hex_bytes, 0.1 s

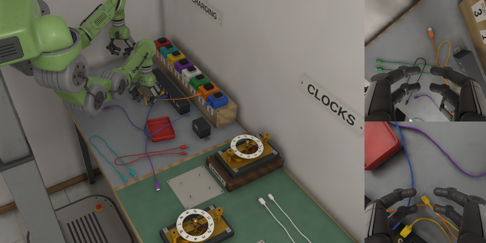R -171 1136 1369, -5 99 -15, -95 0 30, 30, tips 18 -23 130, 18 23 130, -18 23 131, -18 -23 131. L -285 1017 1574, 0 100 0, 100 0 -9, 16, tips 19 16 130, 18 -16 131, -18 -16 131, -18 16 131. Base. Camera 1966, 0 68 74, 100 1 0

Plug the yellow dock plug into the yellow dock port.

7F0807858800800800C27800800800800800800800800800800800800800800800800800800DE6800800800800800800800800800800800800800800800
